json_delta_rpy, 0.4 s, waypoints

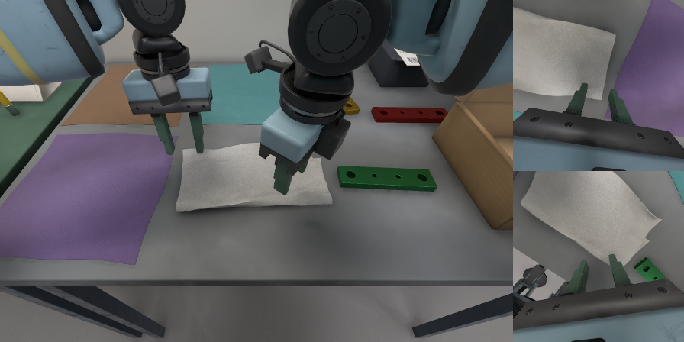R 448 -50 70, 5 5 -100, 80 -59 1, 38. L 527 122 49, -14 -1 -99, -6 100 0, 39. Base. Head 0 50. Camera 220 0 347, 64 0 -77, 0 -100 0

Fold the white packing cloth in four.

{"right": {"position": {"x": -11.0, "y": 40.7, "z": 2.6}, "rotation": {"roll": 2.0, "pitch": -0.7, "yaw": -17.3}, "grip": 0.32}, "left": {"position": {"x": -3.5, "y": 0.1, "z": -10.8}, "rotation": {"roll": 0.0, "pitch": -0.5, "yaw": 0.4}}, "base": {"forward": -0.3, "left": -0.3, "turn_left": 0.0}}
